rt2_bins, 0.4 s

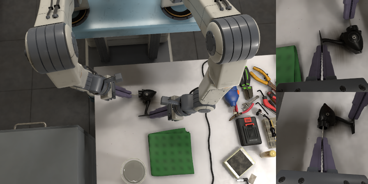R 521 -12 20, 0 59 -81, 100 0 0, 3. L 609 77 18, -3 -60 -80, -100 6 0, 3. Camera 818 4 980, -30 2 -95, 8 100 0

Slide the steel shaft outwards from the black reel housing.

0 129 118 128 128 128 128 255 128 128 128 128 128 128 255
